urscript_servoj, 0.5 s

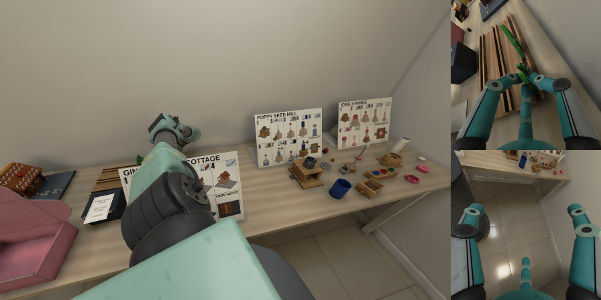R joints 74 130 -45 126 -56 79 -148, 235 -398 1253, 59 48 -65, 63 -78 0, 142, tips 0 -82 147, 71 41 147, -71 41 147. L joints 34 82 -86 47 110 -102 -101, 32 808 854, -79 21 -57, 26 97 0, 11, tips 0 15 147, 10 -6 148, -12 -7 147. Torso joints 399. Base. Head 62 40. Camera 61 76 1444, 36 68 -64, 88 -47 0
servoj([1.2907, 2.2723, -0.7864, 2.2063, -0.9826, 1.3861, -2.5765]) # right
rq_move(0) # right
set_thumb([0.000, -0.082, 0.147]) # right
set_index([0.071, 0.041, 0.147]) # right
set_middle([-0.071, 0.041, 0.147]) # right
servoj([0.5991, 1.4275, -1.4971, 0.8248, 1.9124, -1.7854, -1.7660]) # left
rq_move(235) # left
set_thumb([0.000, 0.015, 0.147]) # left
set_index([0.010, -0.006, 0.148]) # left
set_middle([-0.012, -0.007, 0.147]) # left
set_torso([0.399])
set_base([0.000, 0.000, 0.0000])
set_head([1.0831, 0.6996])

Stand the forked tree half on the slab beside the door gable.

rq_move(255) # left
set_thumb([0.000, 0.007, 0.142]) # left
set_index([-0.001, 0.000, 0.140]) # left
set_middle([0.004, 0.002, 0.140]) # left
set_base([0.000, 0.000, 0.0001])
